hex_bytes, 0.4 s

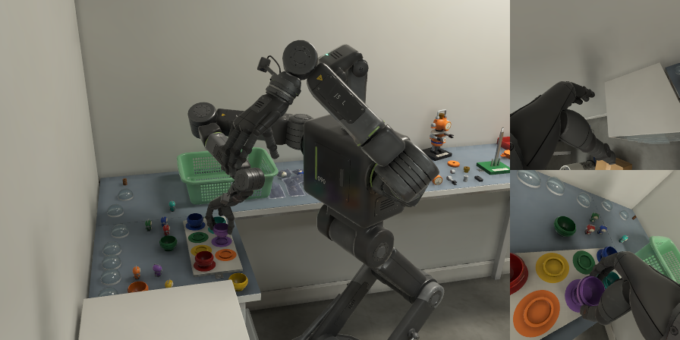R -107 889 1470, 1 100 0, -84 1 55, 49, tips 15 12 124, 24 76 126, 6 77 125, -10 42 56, -22 42 51. L -6 436 989, 0 100 0, 84 0 54, 96, tips 15 12 123, 21 -106 124, 4 -106 125, -13 -107 122, -28 -104 102. Base. Camera 952, 0 42 91, 100 0 0

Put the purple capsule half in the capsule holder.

80680683A7DF810801A35800800800800800800800800800800800800800800800800800800800800800000800800800800800800800800800800800800800800800800800800
